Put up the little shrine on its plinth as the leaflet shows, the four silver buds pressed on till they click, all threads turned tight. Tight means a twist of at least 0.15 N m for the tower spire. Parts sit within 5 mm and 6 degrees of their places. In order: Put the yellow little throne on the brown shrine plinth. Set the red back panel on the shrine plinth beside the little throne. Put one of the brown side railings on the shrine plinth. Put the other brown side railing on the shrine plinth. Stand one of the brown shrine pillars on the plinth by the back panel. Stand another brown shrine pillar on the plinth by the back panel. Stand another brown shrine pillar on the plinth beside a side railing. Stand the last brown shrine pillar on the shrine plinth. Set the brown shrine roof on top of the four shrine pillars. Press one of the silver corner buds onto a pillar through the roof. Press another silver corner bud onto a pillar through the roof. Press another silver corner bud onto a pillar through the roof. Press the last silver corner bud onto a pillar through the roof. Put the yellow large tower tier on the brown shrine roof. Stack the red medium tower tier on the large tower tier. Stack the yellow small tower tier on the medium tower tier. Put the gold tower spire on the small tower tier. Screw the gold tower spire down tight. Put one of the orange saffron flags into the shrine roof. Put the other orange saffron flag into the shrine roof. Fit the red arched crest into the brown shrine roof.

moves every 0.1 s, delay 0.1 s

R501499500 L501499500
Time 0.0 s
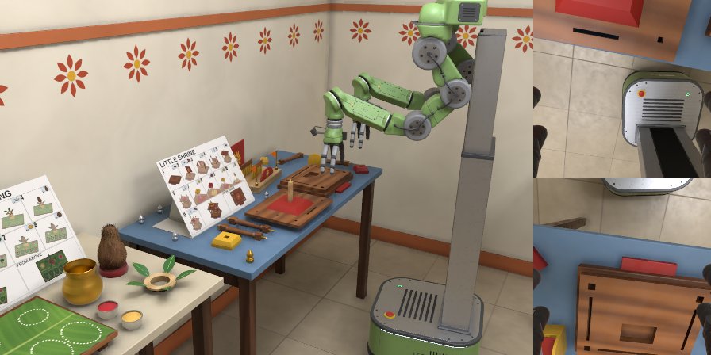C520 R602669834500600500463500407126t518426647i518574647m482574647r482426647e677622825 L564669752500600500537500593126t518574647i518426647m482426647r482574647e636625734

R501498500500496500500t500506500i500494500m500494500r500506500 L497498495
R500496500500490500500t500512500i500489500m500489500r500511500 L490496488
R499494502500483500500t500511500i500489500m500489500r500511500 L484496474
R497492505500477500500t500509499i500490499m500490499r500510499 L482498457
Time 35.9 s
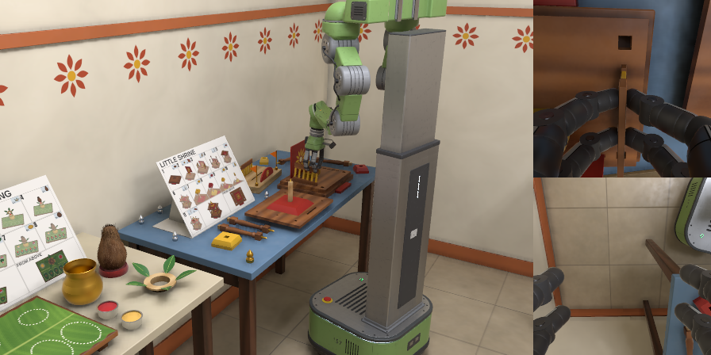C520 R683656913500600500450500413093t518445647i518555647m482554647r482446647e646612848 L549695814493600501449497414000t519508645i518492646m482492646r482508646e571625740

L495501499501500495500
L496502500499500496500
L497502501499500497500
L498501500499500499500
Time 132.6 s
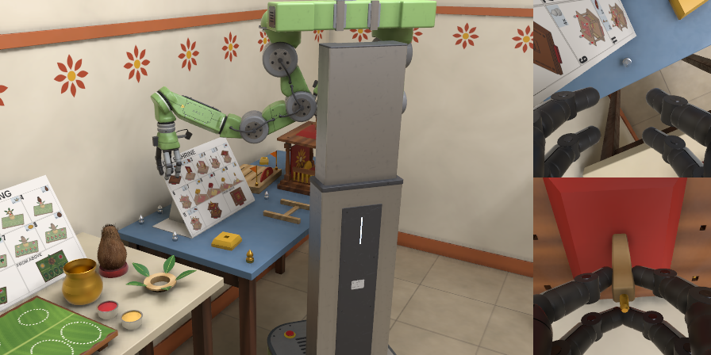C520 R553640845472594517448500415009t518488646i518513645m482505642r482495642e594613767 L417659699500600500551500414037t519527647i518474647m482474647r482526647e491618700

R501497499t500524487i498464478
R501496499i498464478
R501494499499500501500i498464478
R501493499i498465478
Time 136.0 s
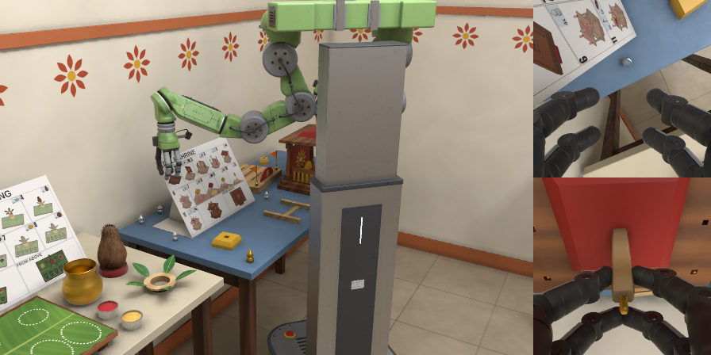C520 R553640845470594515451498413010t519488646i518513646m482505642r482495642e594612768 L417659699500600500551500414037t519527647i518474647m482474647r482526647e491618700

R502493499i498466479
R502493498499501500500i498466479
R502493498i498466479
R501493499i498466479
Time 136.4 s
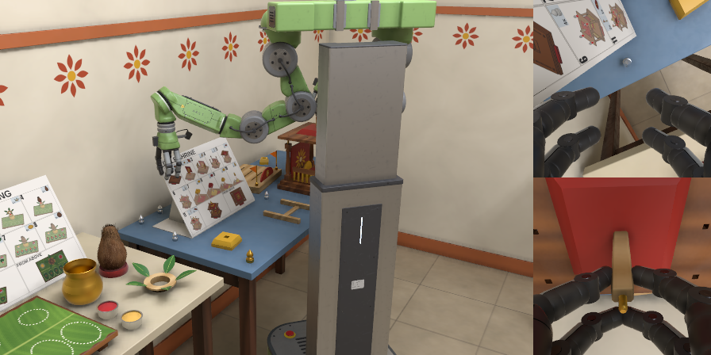C520 R553638845470594514450497413010t519488646i518513646m482505642r482495642e594611769 L417659699500600500551500414037t519527647i518474647m482474647r482526647e491618700

R501494499499500501500i498466479
R501495499i498466479
Ri498466479
Ri498466479
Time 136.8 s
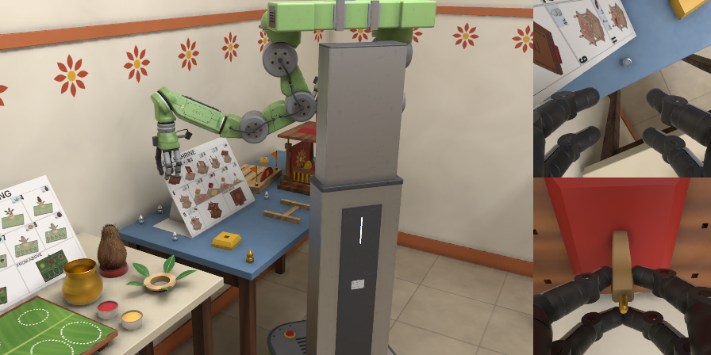C520 R553636845469594513450496413010t519488646i518513646m482505642r482495642e594610770 L417659699500600500551500414037t519527647i518474647m482474647r482526647e491618700

Ri498466479
Ri498466479
R501500499502501498500i498466479
R501502500503501498500i498466479
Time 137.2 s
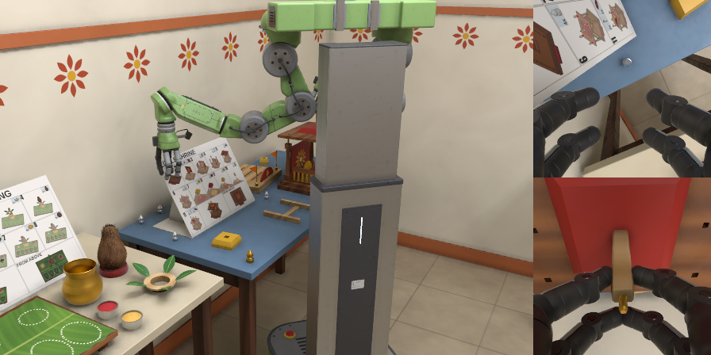C520 R553636845469594513450496413010t519488646i518513646m482505642r482495642e594610770 L417659699500600500551500414037t519527647i518474647m482474647r482526647e491618700

R501503500i498466479
R501503499501500499500i498466479
R501503498i498466479
R501504498t500522488i498466479
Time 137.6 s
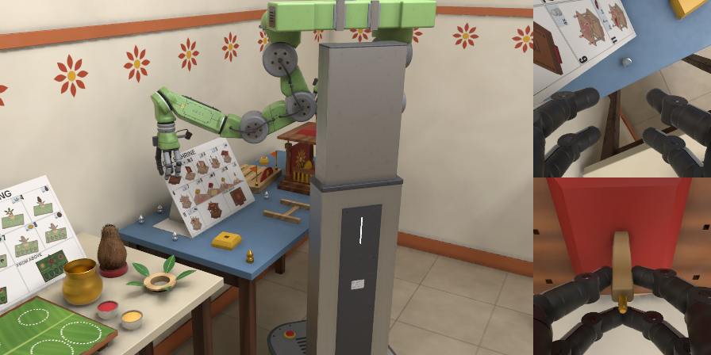C520 R553638846471594517449500414010t519488646i518513645m482505642r482495642e593612768 L417659699500600500551500414037t519527647i518474647m482474647r482526647e491618700

Ri498466479
R502504499t500523488i498466480
Ri498466479m500475484r500525484
Ri498465479
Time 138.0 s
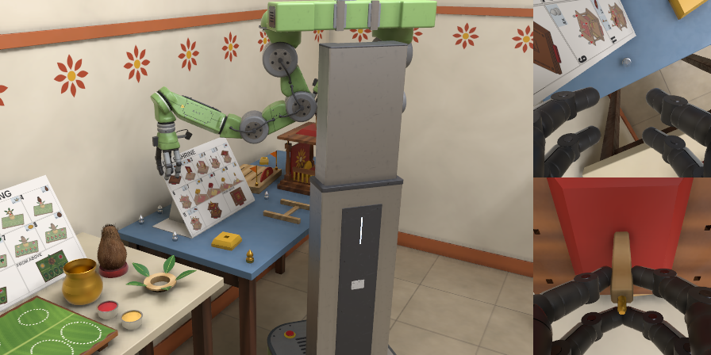C520 R553639845472594517449501414009t519488646i518513645m482505642r482495642e593612768 L417659699500600500551500414037t519527647i518474647m482474647r482526647e491618700

Ri498465479
R501502499i498465479
R501501499i498466479
R501499498i498466479
R501497498i498466479
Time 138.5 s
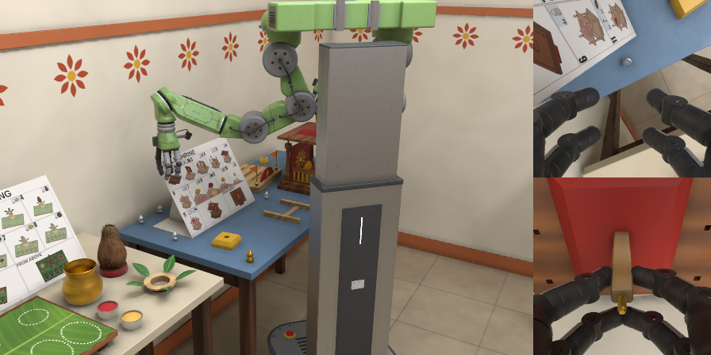C520 R553639845472594517449500414009t519488646i518513645m482505642r482495642e593612769 L417659699500600500551500414037t519527647i518474647m482474647r482526647e491618700

R501496498i498466479
R502494498i498466479
R502493498i498466479
R501492498i498466479
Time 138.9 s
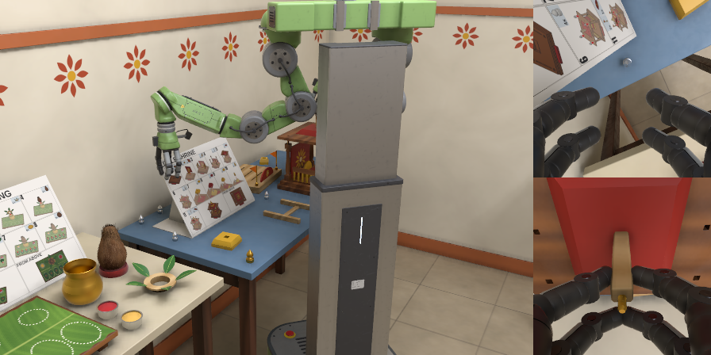C520 R553638845472594517449500414009t519487646i518513645m482505642r482495642e593612768 L417659699500600500551500414037t519527647i518474647m482474647r482526647e491618700

R501493498i497466479
Ri497466480r500525485
Ri497466480
Ri497466480m500476485
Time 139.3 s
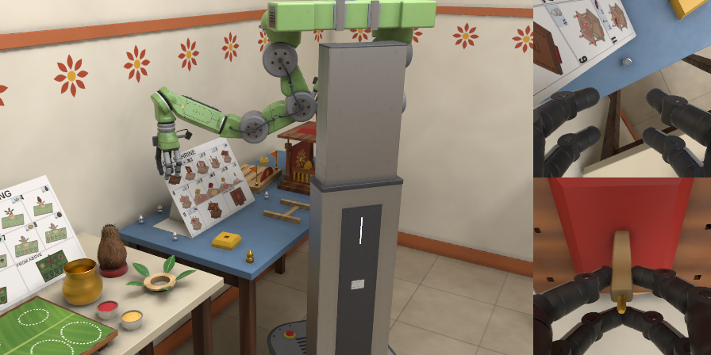C520 R553637845471594517449500414010t519487646i518513645m482505642r482495642e593611768 L417659699500600500551500414037t519527647i518474647m482474647r482526647e491618700

Ri497466479
Ri497466479r500524485
R502497498i497467479
R502500496499501500500t500522488i497467480
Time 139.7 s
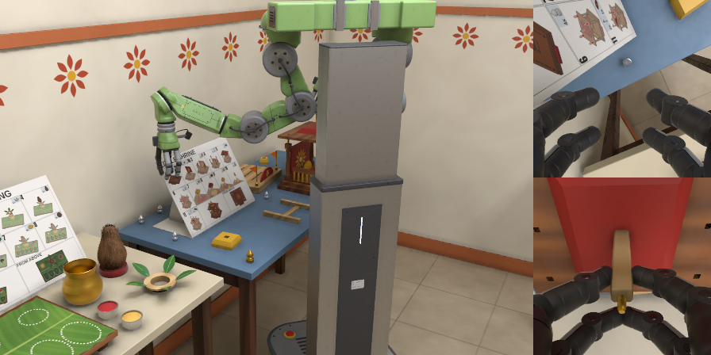C520 R553637845471594517449500414010t519487646i518513645m482505642r482495642e593611768 L417659699500600500551500414037t519527647i518474647m482474647r482526647e491618700

R502502496i497467480
R502503497i497467479
R502502498i497467479
R501503498t500523488i497467479
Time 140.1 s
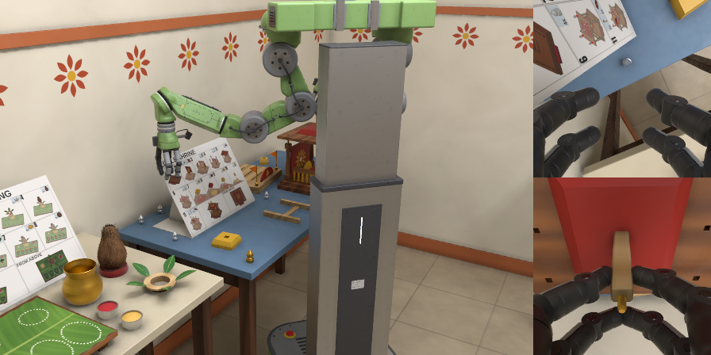C520 R553638844471594516449499414010t519487646i518513645m482505642r482495642e594612768 L417659699500600500551500414037t519527647i518474647m482474647r482526647e491618700

R501504498i497466479
Ri497466479
Ri497466479
Ri497466479
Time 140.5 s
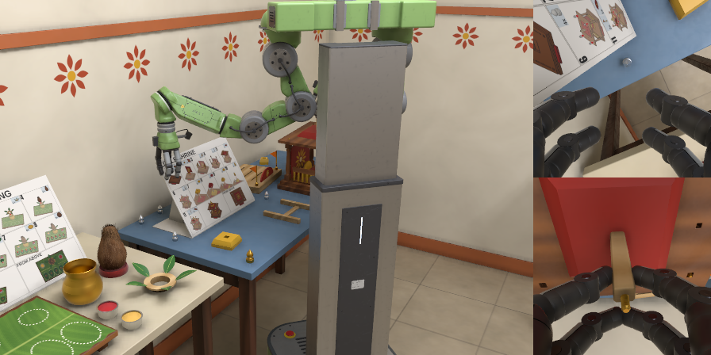C520 R553640844472594516449499414010t519488646i518513646m482505642r482495642e594613767 L417659699500600500551500414037t519527647i518474647m482474647r482526647e491618700

Ri497466479
Rt500522488i497467479
Ri497467480
Rt500522489i498467480
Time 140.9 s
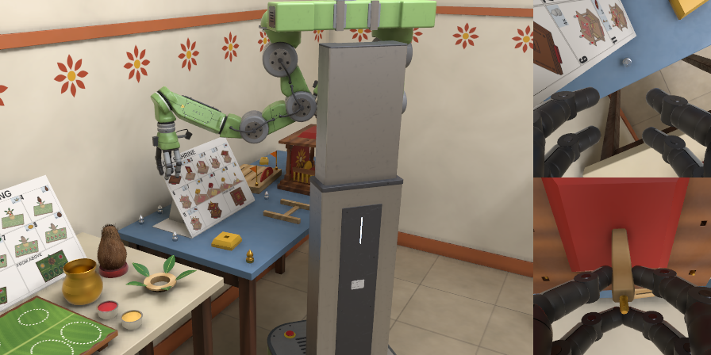C520 R553640844472594516449499414010t519488646i518513646m482505642r482495642e594613767 L417659699500600500551500414037t519527647i518474647m482474647r482526647e491618700

Ri498466479
Rt500522488i498466479
Ri498466479
Ri498466479
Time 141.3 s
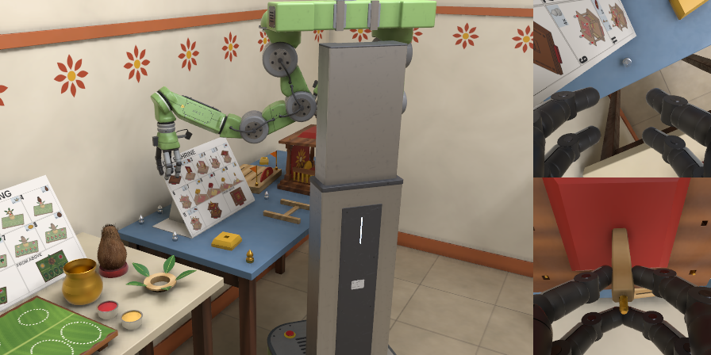C520 R553640844472594516449499414010t519488646i518513646m482505642r482495642e594613767 L417659699500600500551500414037t519527647i518474647m482474647r482526647e491618700

Ri498466479
R501495499i498466479
R501494500i498466479
R501493500499499500500i498466479
R502492500i498466479
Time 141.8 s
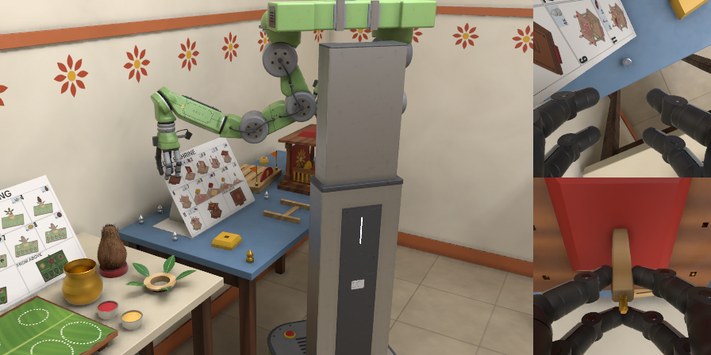C520 R553640844472594516449499414010t519488646i518513646m482505642r482495642e594613767 L417659699500600500551500414037t519527647i518474647m482474647r482526647e491618700

R502492500i498466479
R501493499500500501500i498466479
R501493499499499501500i498466479
R501493500i498466479
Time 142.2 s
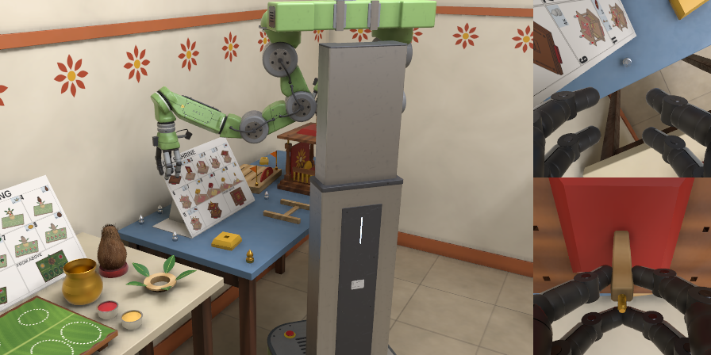C520 R553638845471594515449498414010t520488646i518513646m482505642r482495642e594611769 L417659699500600500551500414037t519527647i518474647m482474647r482526647e491618700

R501494500i498466479
Ri498466479
Ri498466479
Ri498466479
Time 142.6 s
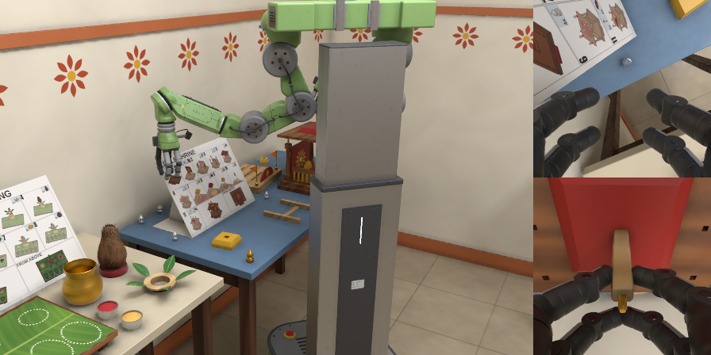C520 R553636845470594514450497413010t520488646i518513646m482505642r482495642e593610770 L417659699500600500551500414037t519527647i518474647m482474647r482526647e491618700

Ri499466479
Ri499466479
Ri499466479
hold
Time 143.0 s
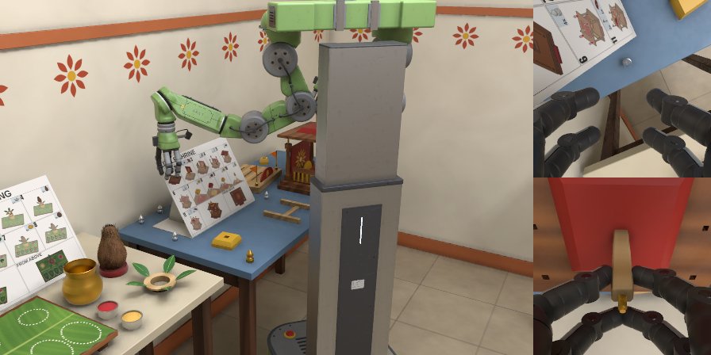C520 R553636845470594514450497413010t520488646i518513646m482505642r482495642e593610770 L417659699500600500551500414037t519527647i518474647m482474647r482526647e491618700

R502498499500499499500
R503501498501498499500
R503503498502497499500
R502503498
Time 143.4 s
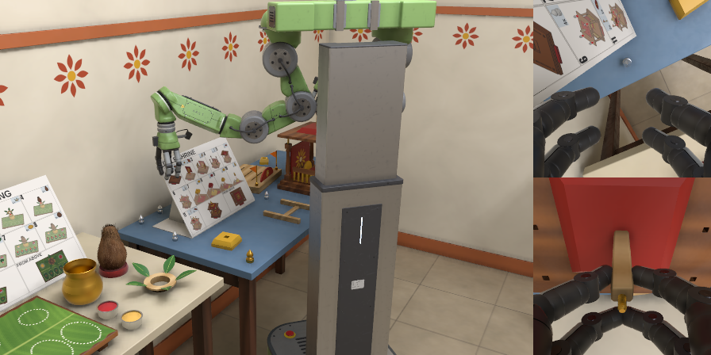C520 R553637845471594514451498413010t520488646i518513646m482505642r482495642e594611769 L417659699500600500551500414037t519527647i518474647m482474647r482526647e491618700

R501502498
R501503498
R501504498
hold
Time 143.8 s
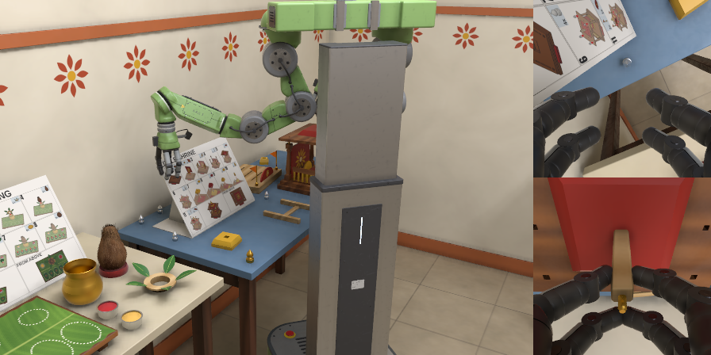C520 R554639845471594515453499412010t520488646i518513646m482505642r482495642e594612768 L417659699500600500551500414037t519527647i518474647m482474647r482526647e491618700

hold
hold
R502497499
R502496499
R501494499
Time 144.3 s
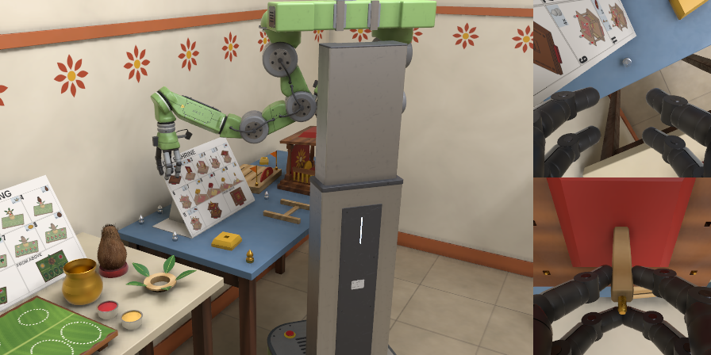C520 R554640845471595515453499412010t520488646i518513646m482505642r482495642e594612768 L417659699500600500551500414037t519527647i518474647m482474647r482526647e491618700

R501492499
R501492499
R501493498500501500500
R500493498
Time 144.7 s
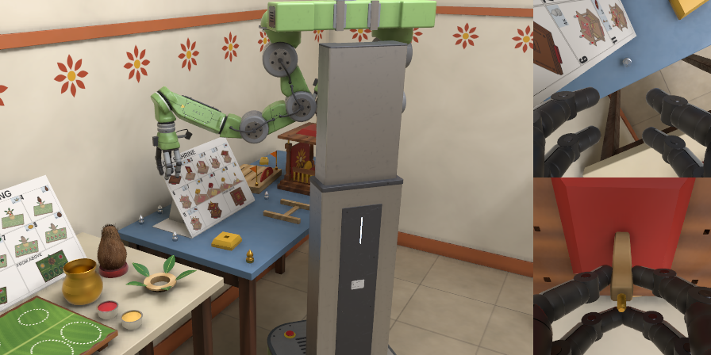C520 R554638845471594515453499412010t520488646i518513646m482505642r482495642e594612769 L417659699500600500551500414037t519527647i518474647m482474647r482526647e491618700

R500493498500500499500
R501493499
R501494499
hold
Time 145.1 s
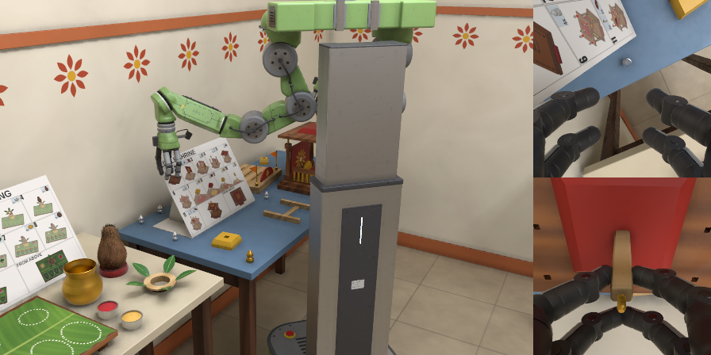C520 R553637845471595515452500412010t520488646i518513646m482505642r482495642e593611769 L417659699500600500551500414037t519527647i518474647m482474647r482526647e491618700

hold
hold
hold
hold
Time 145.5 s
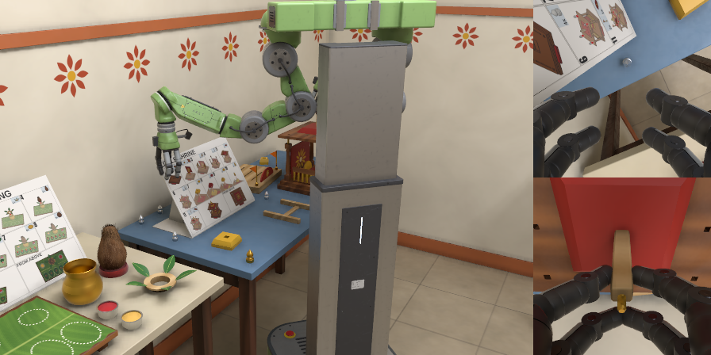C520 R553636845471595515452500412010t520488646i518513646m482505642r482495642e593610769 L417659699500600500551500414037t519527647i518474647m482474647r482526647e491618700

R499500498
R498503497
R499504498
R501503499
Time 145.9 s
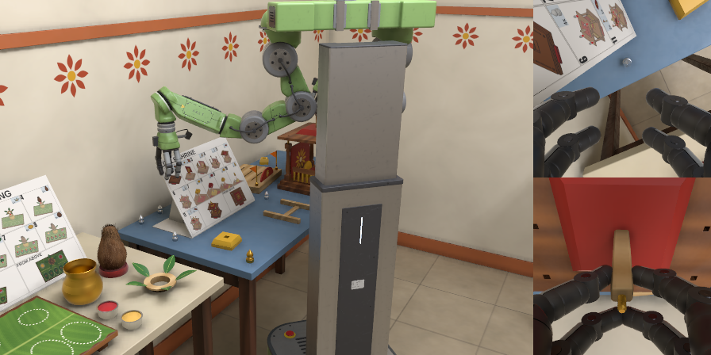C520 R552638844471595515452500412010t520488646i518513646m482505642r482495642e593611769 L417659699500600500551500414037t519527647i518474647m482474647r482526647e491618700

R502503499t499522489i501466479
R502503498
R501501498
hold
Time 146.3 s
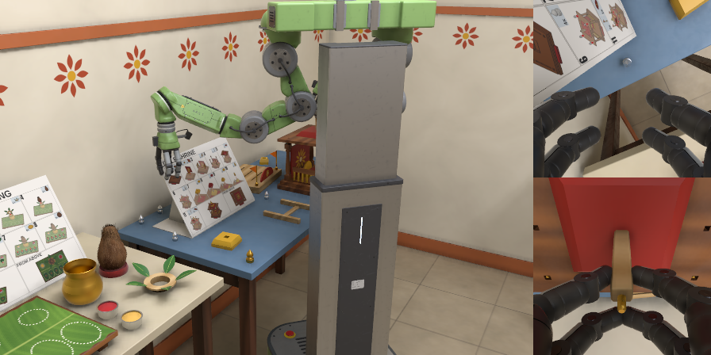C520 R552640844471595515452500412010t519487646i518513646m482505642r482495642e593613768 L417659699500600500551500414037t519527647i518474647m482474647r482526647e491618700

hold
Rt499522489i501467480m500477486r500523486
R501500499501500500500t499517492i501474486m500482490r500518490
R501506499t500506498i500491496m500493497r500507497
R501510498t500499500i500501500m500501500r500499500
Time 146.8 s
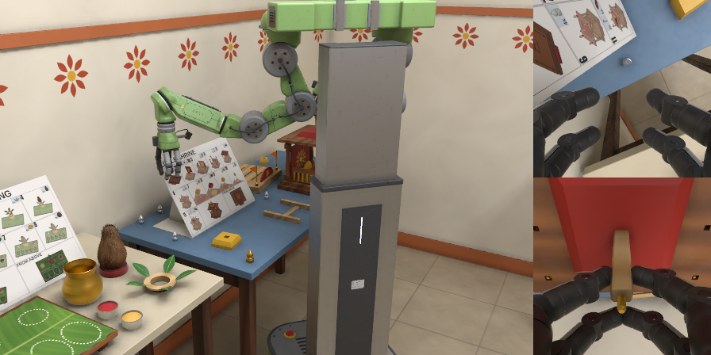C520 R552641844471594516452500412010t519487646i518513646m482505643r482495643e593613768 L417659699500600500551500414037t519527647i518474647m482474647r482526647e491618700

R502506499i500501500r500499500
Rt500499500i500502500m500501500r500499500
Rt500499500i500502500m500501500r500498500
Rt500495500i500506500m500507501r500493501
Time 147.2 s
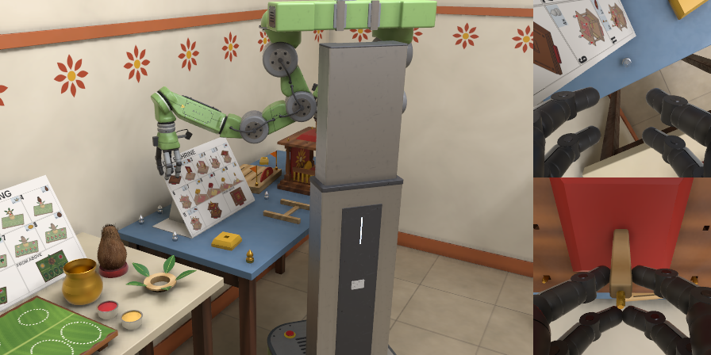C520 R552644844471594516452501412014t519485647i518515646m482507643r482493643e593615767 L417659699500600500551500414037t519527647i518474647m482474647r482526647e491618700

Rt500492499i500507500m500511502r500489502
Rm500512502r500489502
Rt500497500i500503501m500509502r500491502
R501497499
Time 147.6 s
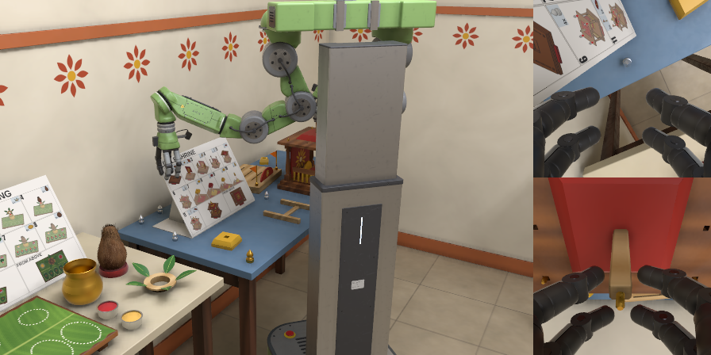C520 R552644844472595516452501412028t519477646i518521646m482516645r482483645e593615767 L417659699500600500551500414037t519527647i518474647m482474647r482526647e491618700

R502488498m500503501r500497501
R504478497
R506471497
R506469497m500501500
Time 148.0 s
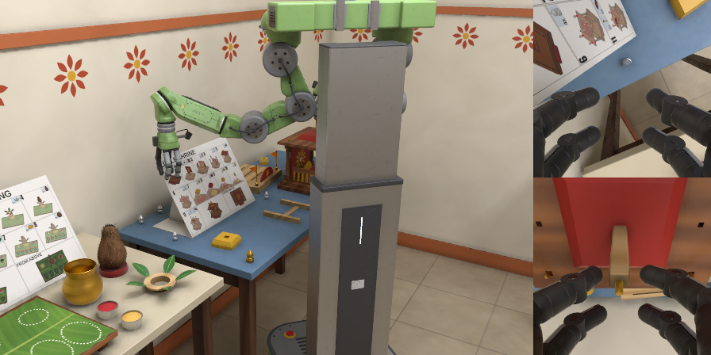C520 R553639844471594516452501412029t519477647i518522647m482521646r482478646e593613767 L417659699500600500551500414037t519527647i518474647m482474647r482526647e491618700

R504480498
R502493499
R501499499
hold
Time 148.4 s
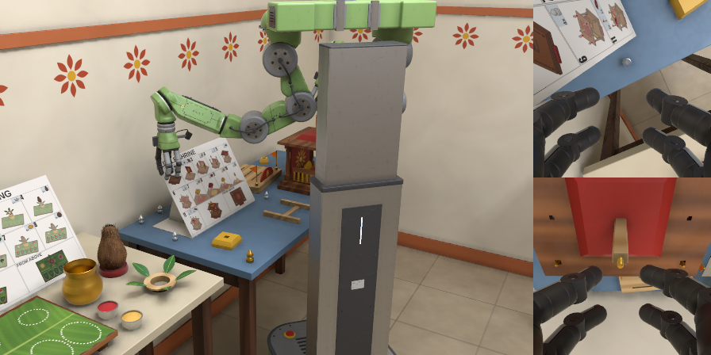C520 R554631843471594516452501412029t519477647i518522647m482522646r482478646e593608769 L417659699500600500551500414037t519527647i518474647m482474647r482526647e491618700

hold
hold
R501495498499493499500t500498500i500503500m500503500r500497500
R500491497499485499500
R498491494499478498500
